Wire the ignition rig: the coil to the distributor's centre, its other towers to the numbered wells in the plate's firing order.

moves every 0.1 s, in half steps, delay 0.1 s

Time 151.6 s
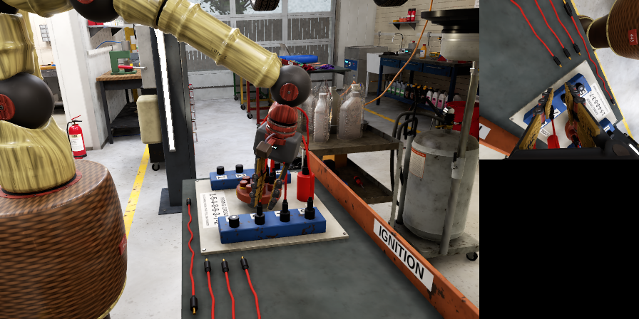C521 R510605437485598513405482527026e429485438

R441582445491426472500
R456578458493440478500
R477564475495460486500
R489548489498480492500
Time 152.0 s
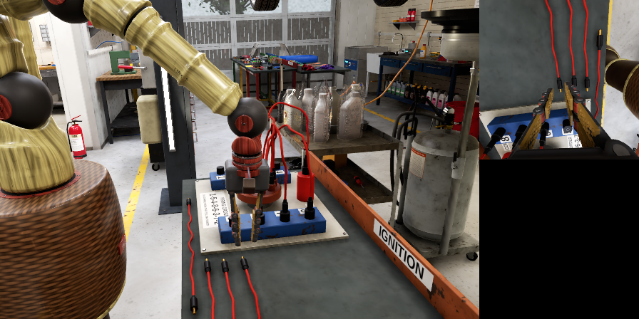C521 R501618428497600505401497488026e422485437

R496524498500492496500
R496508500
hold
hold
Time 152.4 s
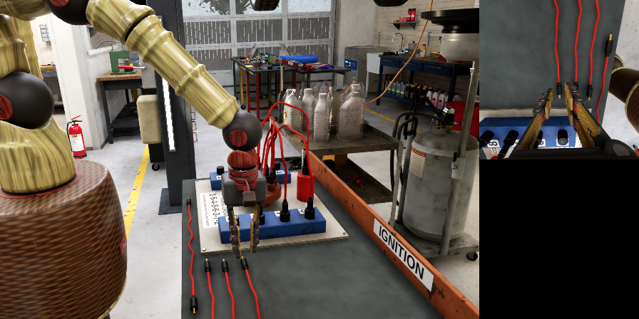C521 R501623428499600505402500482026e423486437

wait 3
R498498500
hold
hold
R500520502
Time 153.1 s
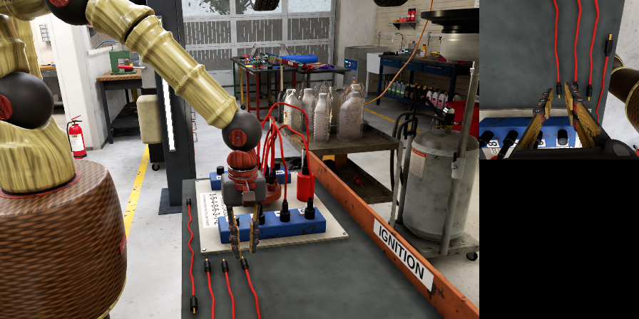C521 R501624428499600505402500482026e423486437

R500544504
R498556504
R500546502
R498534500
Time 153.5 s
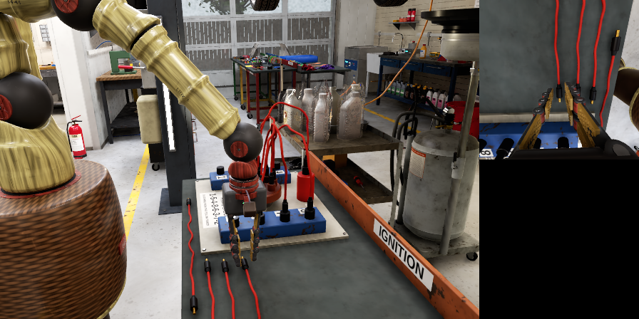C521 R501631428498600505402499482026e427490436

R496526500
R496514500
hold
hold
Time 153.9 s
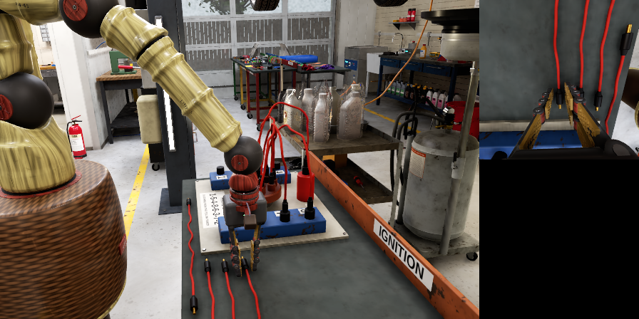C521 R501637429499600505402500482026e429492436

R498500500500500498474
hold
hold
hold
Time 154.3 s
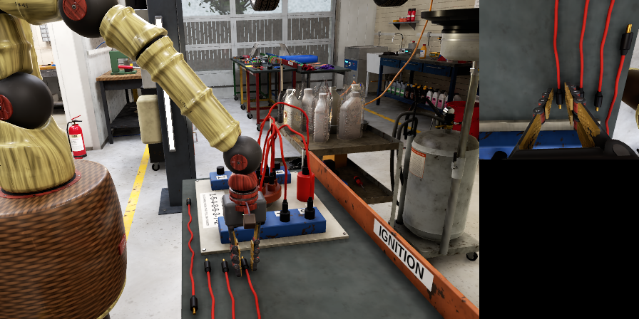C521 R501637429499600504402500482026e429492436

hold
hold
Re546470494
R498500500500500500500
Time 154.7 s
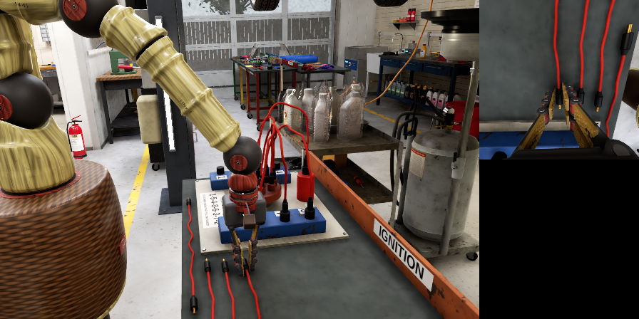C521 R501637429499600504402500482015e429492436

hold
hold
hold
hold
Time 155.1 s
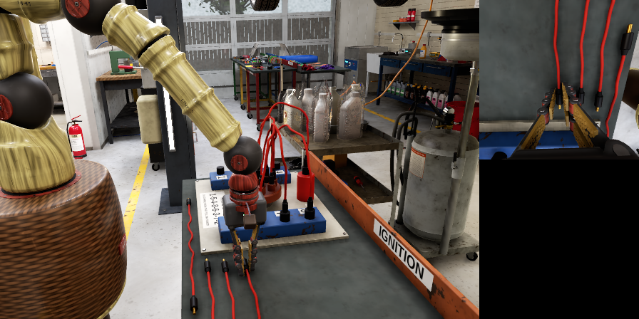C521 R501637429499600504402500482014e431491436

hold
hold
R498484500
R498464500498498498500
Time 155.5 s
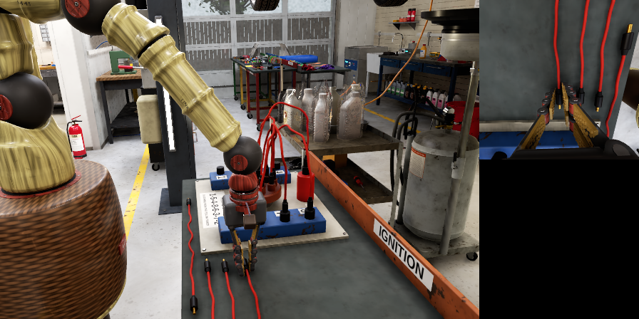C521 R501637429499600504402500482014e430491436

R498434506494496494500
R489414519489492489500
R484406549477484481500
R476412577465478472500
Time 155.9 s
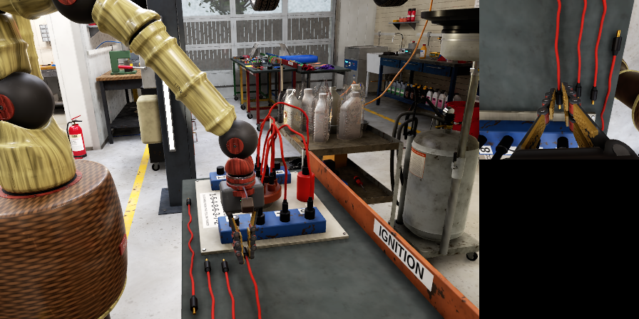C521 R501626430503600501402503479014e423484438

R475428597462474468500
R481442601464472468500
R487460603463472470500
R493468606464472468500
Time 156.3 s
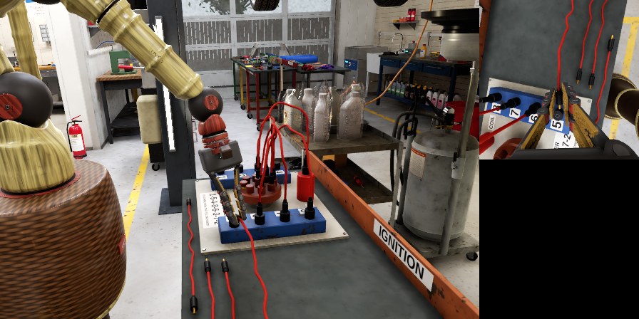C521 R496610450529593477411517458014e401474450

R497474612464472466500
R496474614464472464500
R494478616464472464500
R494480618464472464500
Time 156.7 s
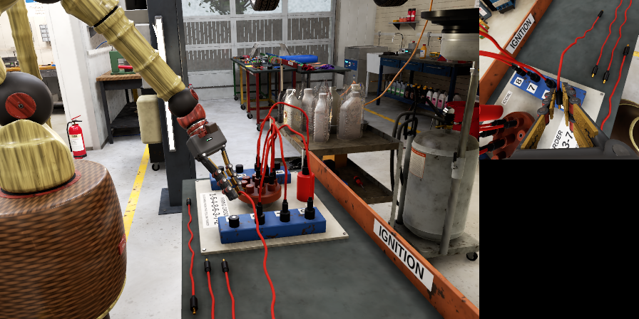C521 R495606470551578464424522439014e401475457

R496484616464472464500
R498486614464472464500
R501488612462472466500
R503486612462472466500
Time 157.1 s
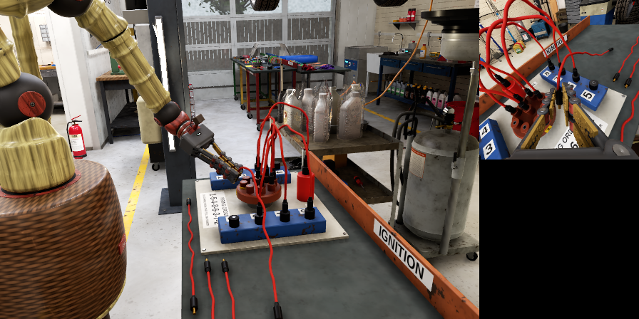C521 R495603494575552459443520420014e404482474

R509486613462472464500
R517490611462472464500
R540502586466476468500
R561516553473480475500
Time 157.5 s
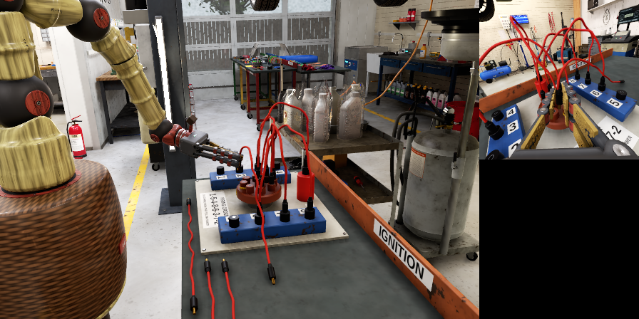C521 R496601518591522465463508408013e406497492

R565524517481486485500
R548522494488490491500
R525510487
R509502486
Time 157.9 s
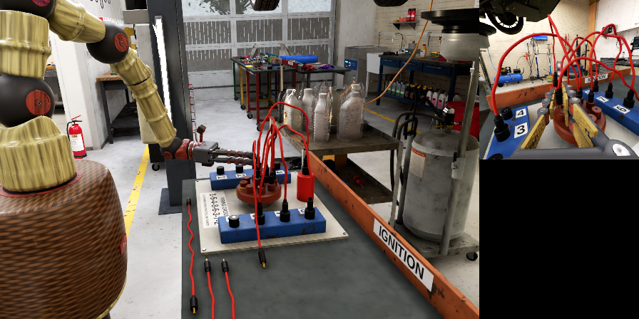C521 R508605526596505474474499403013e414511499

Re536480550
Re533480552
hold
R500498496e534480552
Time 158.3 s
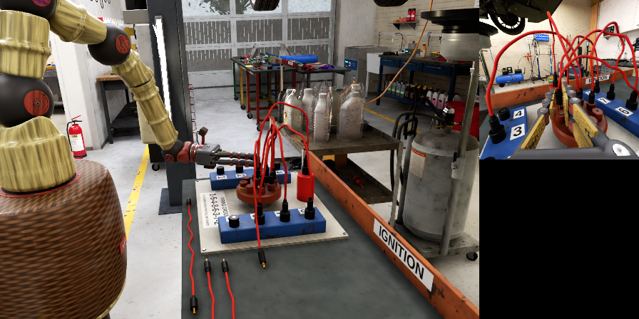C521 R508606525596505474474499403013e414511499

Re532480552
R498496494
R498496494
Re532480552
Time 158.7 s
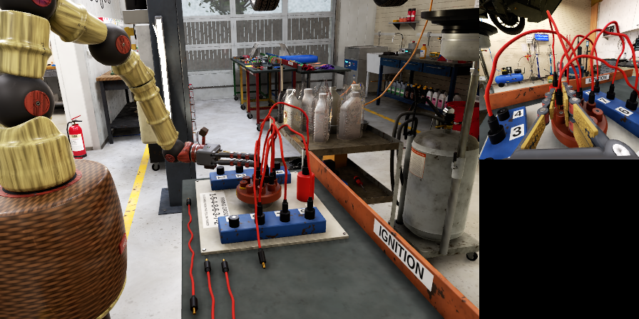C521 R509606525596505474474499403013e415511498

Re532480552
Re532480552
Re532480552
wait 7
R496504496498500498500
R494510496e509518516
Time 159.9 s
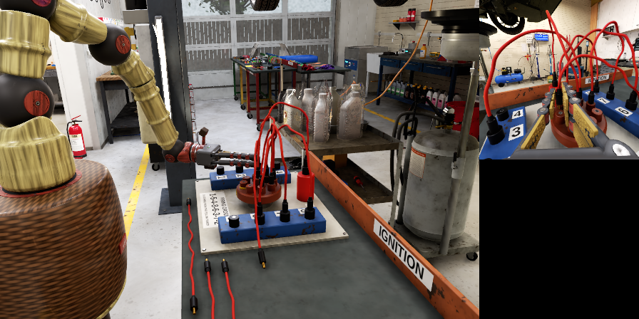C521 R509606525596505474474499403013e415511498

R494512496498500498500
R496508498
R496508496
R498508496
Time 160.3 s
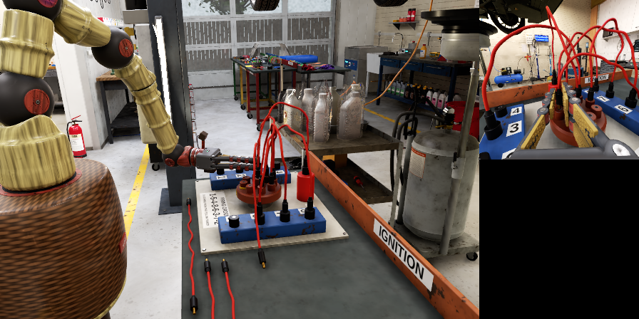C521 R508609525596503474474498404013e416513500

R498506498
hold
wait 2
R496508494500500504500
R496516492500500506500
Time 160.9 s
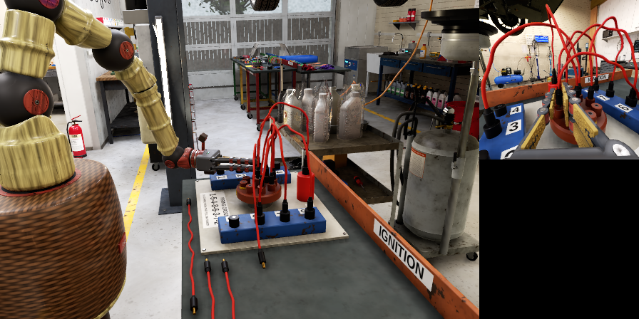C521 R508610525596503474474498404013e416515501

R496522490500500508500
R497524488500500508500
R495528488500500510500
R495534486
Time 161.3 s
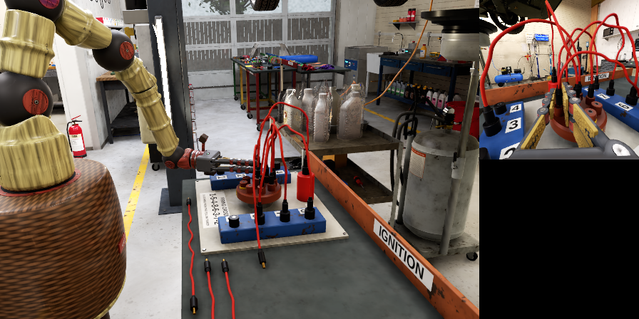C521 R508611524596504474474498403013e417515501

R495536486497502512500
R495538486
hold
R495530486
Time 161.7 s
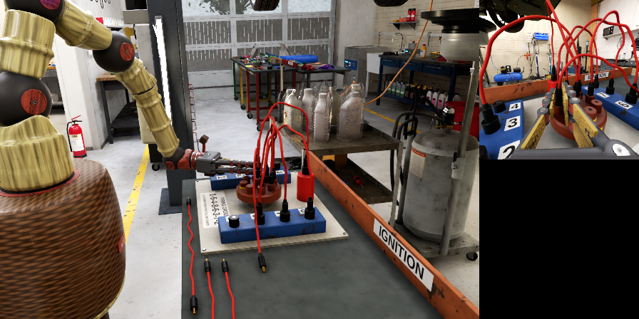C521 R508612524596505473473497404013e417516502

R494518490500500506500
R494504494500500500500
R496498498500500498500
R496492498500500498500
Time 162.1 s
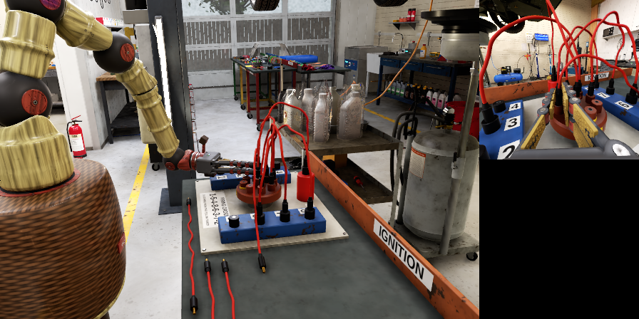C521 R508612524596504474474497404013e417517502

hold
R496490498
Re520486537
Re522486539
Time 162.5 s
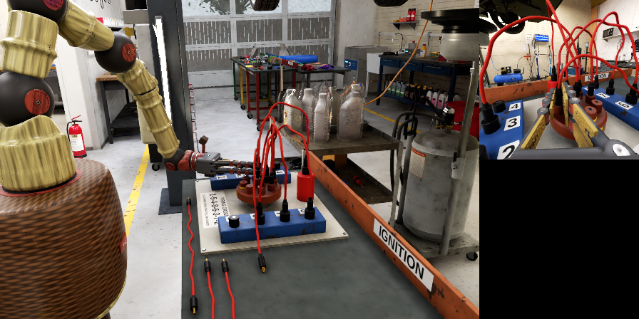C521 R508612524596503474474497404013e417516502

Re520490535
Re517494531
Re517494531
Re517494531
R496492498500500498510
R496496498500500498509
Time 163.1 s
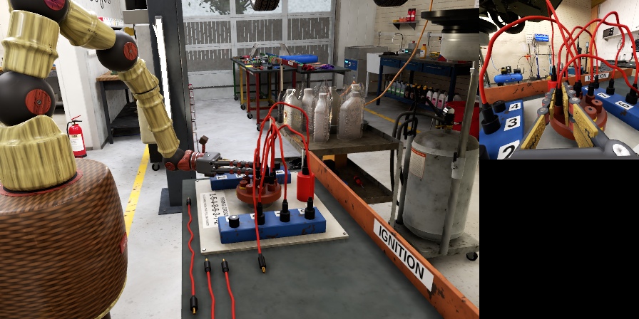C521 R508612524596504474474497404013e417515503

hold
R498496496500500500500
R492494498
R480490503
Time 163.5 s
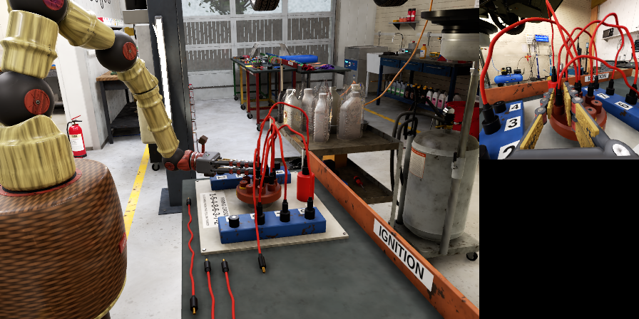C521 R508612524596503474474497404023e417515503

R460476504506502502500
R440462501514504503500
R436458489528510505500
R445466475546522510500
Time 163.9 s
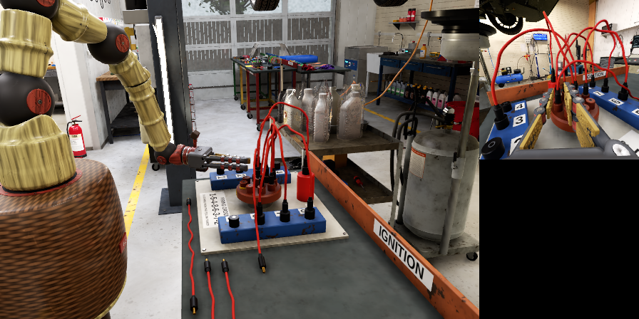C521 R498606525596508472471505404023e410507501

R464474462558534511503
R478482451560542509500
R487488441554548507500
R489490435552550505500
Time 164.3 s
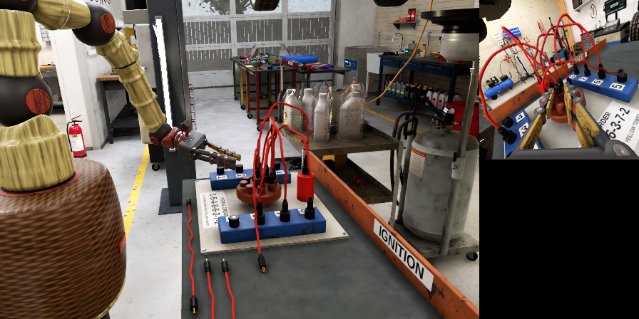C521 R493603516585528455448537423024e407496495

R491492433550552502500
R493492432548554500500
R497492434546556498500
R497494434546558496500
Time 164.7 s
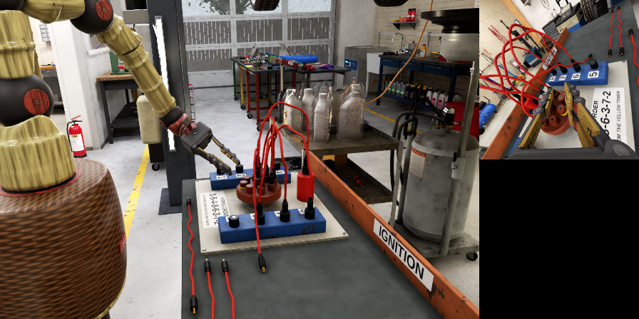C521 R492602505569544442428554456026e409491490

R497496434544560496500
R499494434542560494500
R499494436542560492500
R499496436540562492500
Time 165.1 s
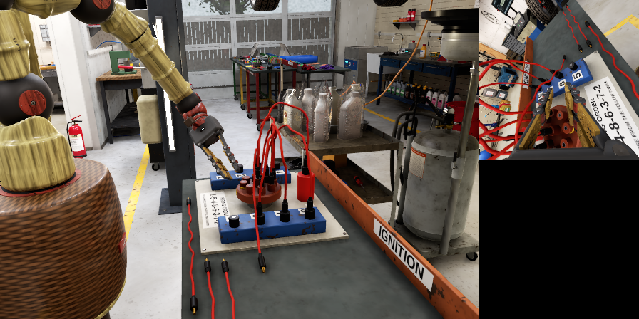C521 R492602490542563435423563512026e413484480

R499496436539564490500
R501496436537566490500
R501496436535566490500
R503496436535568488500
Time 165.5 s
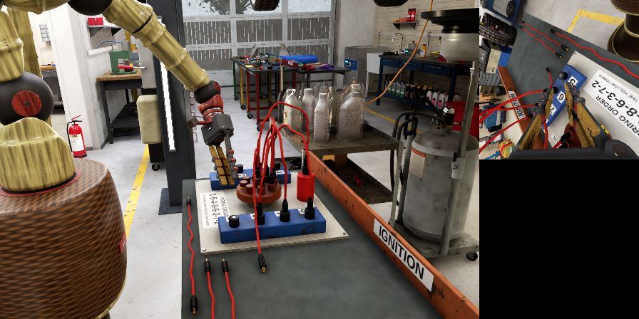C521 R493602478518578440444558559026e416479471

R503498436533568488500
R505498438531570487500
R505500438531572487500
R507500438529574485500
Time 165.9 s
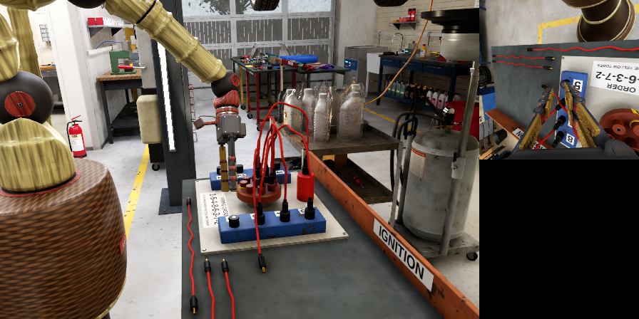C521 R494602467501588453480546586026e418477463

R509500436527574485500
R511502436527576485500
R515504435527576485500
R517508435525578487500
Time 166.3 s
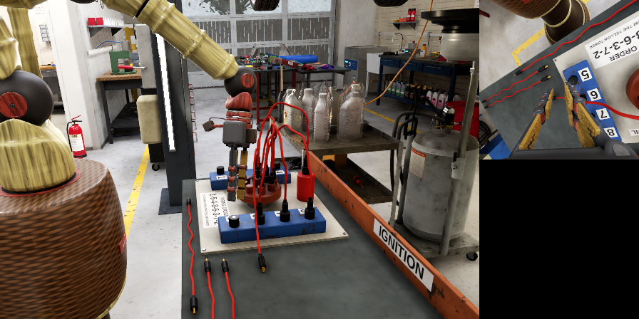C521 R496603455490596474532528591026e420475454

R521514435523578487500
R527520435523580489500
R535524440523580489500
R539528446522582491500
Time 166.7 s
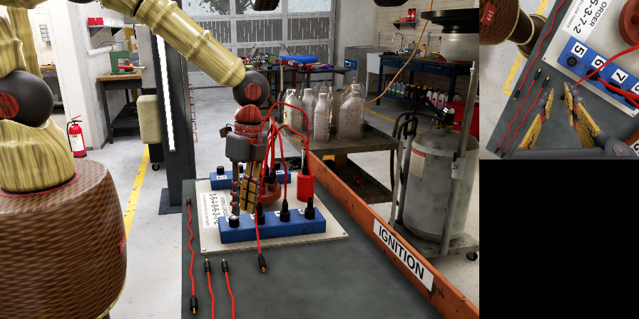C521 R502607441490600499582508557026e424477443

R540536452520574491500
R540548454516562495500
R532550464512542497500
R517544481506522498500
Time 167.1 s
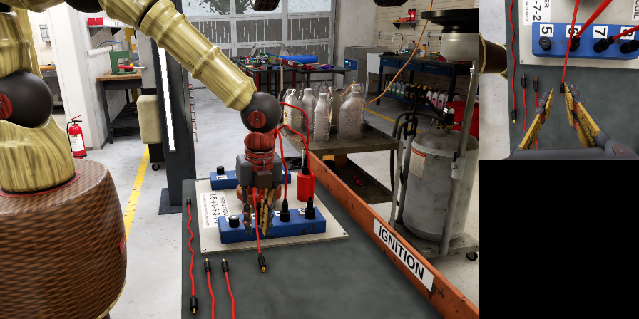C521 R510617431496599515599501517026e432483435

R504530496502508498500
hold
hold
hold
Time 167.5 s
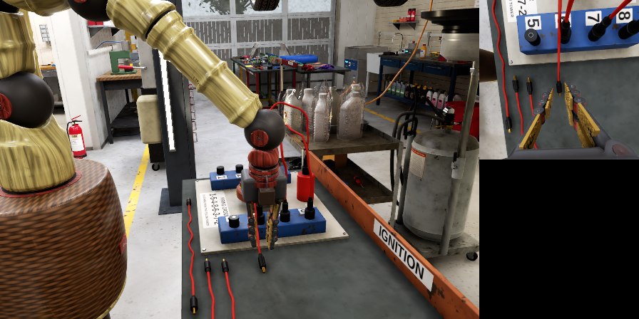C521 R511621431497599516599500513026e433485434

hold
R498498500
hold
R496498502
R496496504
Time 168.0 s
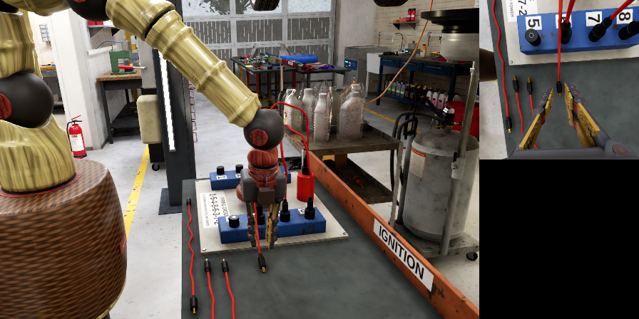C521 R511621431498599516599500513026e433485434

hold
hold
hold
R498522504502498500500
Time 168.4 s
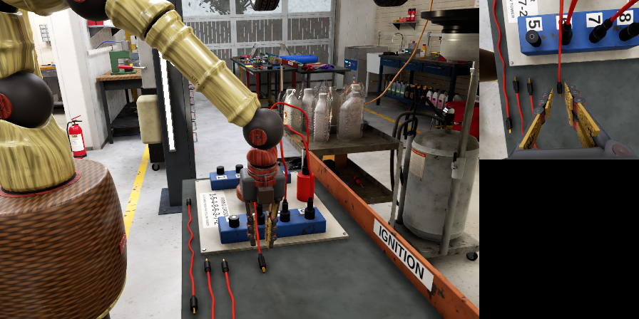C521 R511621431498599516599500513026e433485434

R496544508504498500500
R494556510
R498546508
R498536508
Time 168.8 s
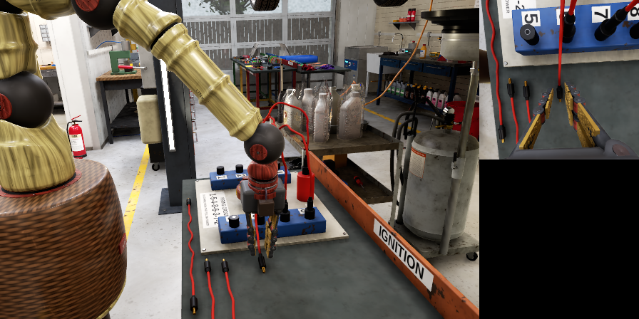C521 R511630433497598517599501514026e437490434

R496526506
R496512504
R496504500
hold
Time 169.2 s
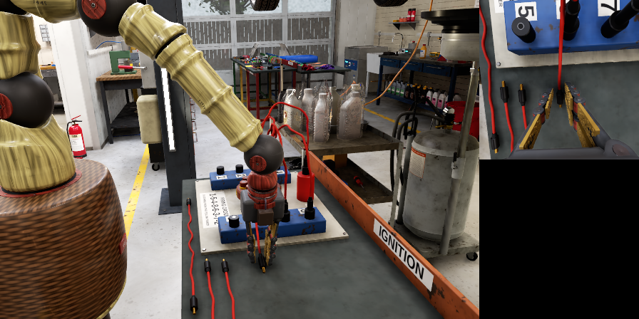C521 R510634434497598517599500514026e439492434

R498496500502500500474
R498496500
hold
hold
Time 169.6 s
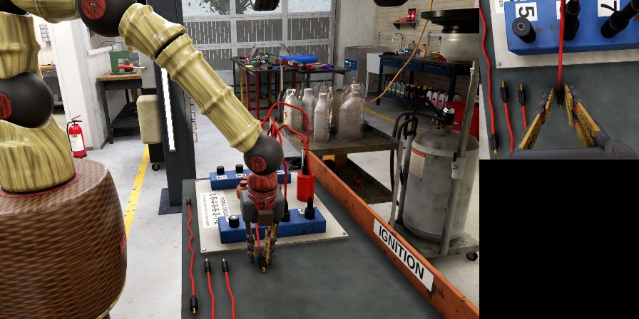C521 R510634434497598518599500514023e439492434

Re514492501
hold
hold
hold
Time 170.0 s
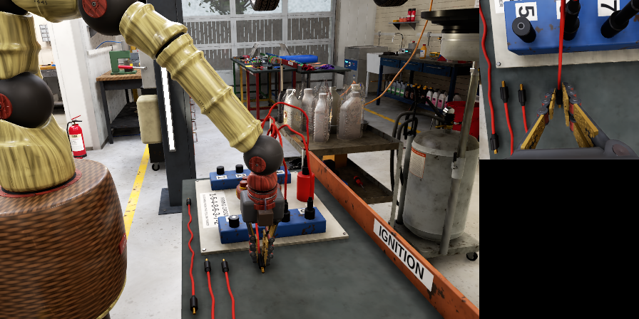C521 R510634434497598518599500514014e439491433

hold
hold
hold
hold
